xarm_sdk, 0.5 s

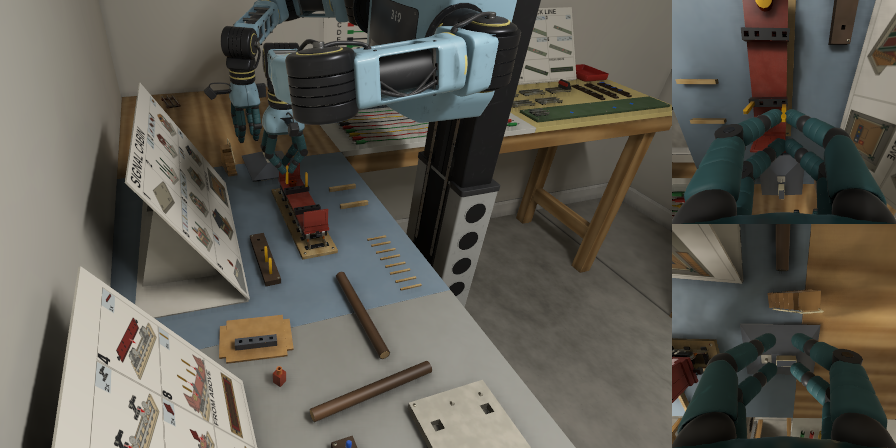R 371 -238 100, -1 0 -100, 3 -100 0, 15, tips 19 -16 131, 19 16 131, -19 15 131, -19 -16 131. L 328 -31 114, 0 1 -100, 100 -1 0, 0, tips 19 8 131, 19 -9 131, -19 -4 131, -19 8 130. Base. Camera 545 839 588, -30 -76 -58, -94 34 4
right.set_servo_cartesian([370.9, -238.1, 100.5, 179.9, 0.4, 1.9])
right.set_gripper_position(117)
right.move_thumb(18.6, -15.9, 131.4)
right.move_index(18.6, 15.7, 131.1)
right.move_middle(-18.6, 15.2, 130.8)
right.move_ring(-18.6, -15.5, 130.8)
left.set_servo_cartesian([327.5, -31.4, 114.1, 179.9, -0.8, 89.6])
left.set_gripper_position(3)
left.move_thumb(18.6, 7.9, 131.0)
left.move_index(18.6, -8.8, 131.2)
left.move_middle(-18.6, -4.3, 130.8)
left.move_ring(-18.6, 7.6, 130.4)
base.move(0.0, 0.0, 0.0)

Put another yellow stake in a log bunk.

right.set_servo_cartesian([370.8, -238.5, 100.4, 179.9, 0.3, 1.9])
right.set_gripper_position(120)
right.move_index(18.6, 15.6, 131.1)
right.move_middle(-18.6, 15.1, 130.8)
right.move_ring(-18.6, -15.7, 130.7)
left.set_servo_cartesian([327.4, -33.3, 106.8, 181.0, -2.1, 90.7])
left.set_gripper_position(0)
left.move_thumb(18.6, 2.8, 128.9)
left.move_index(18.6, 0.2, 127.4)
left.move_middle(-18.6, 2.7, 127.6)
left.move_ring(-18.6, 1.4, 127.4)
base.move(-0.1, 0.1, 0.0)
